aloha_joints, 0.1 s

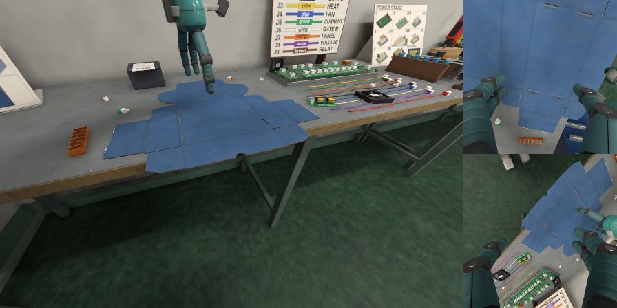R joints 109 59 -70 105 103 -86 1, 463 -85 1083, 14 15 -98, 31 93 18, 107, tips 0 -63 146, 12 61 147, -12 61 147. L joints 77 34 -43 75 63 -101 80, 575 125 914, 8 -2 -100, -83 -55 -5, 108, tips 0 63 146, 12 -61 147, -12 -61 147. Torso joints 467. Base. Head 6 42. Camera 190 9 1022, 74 8 -67, 10 -99 0
[1.340, 0.595, -0.750, 1.315, 1.103, -1.771, 1.395, 0.85, 0.000, 0.063, 0.146, 0.012, -0.061, 0.147, -0.012, -0.061, 0.147, 1.896, 1.022, -1.226, 1.834, 1.793, -1.493, 0.010, 0.85, 0.000, -0.063, 0.146, 0.012, 0.061, 0.147, -0.012, 0.061, 0.147, 0.467, 0.000, 0.000, 0.000, 0.104, 0.734]

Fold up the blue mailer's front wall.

[1.337, 0.595, -0.750, 1.317, 1.100, -1.766, 1.396, 0.76, 0.000, 0.057, 0.145, 0.012, -0.056, 0.147, -0.012, -0.056, 0.147, 1.873, 1.016, -1.247, 1.904, 1.731, -1.415, 0.142, 0.76, 0.000, -0.056, 0.146, 0.012, 0.056, 0.147, -0.012, 0.056, 0.147, 0.466, 0.000, 0.000, 0.000, 0.104, 0.732]
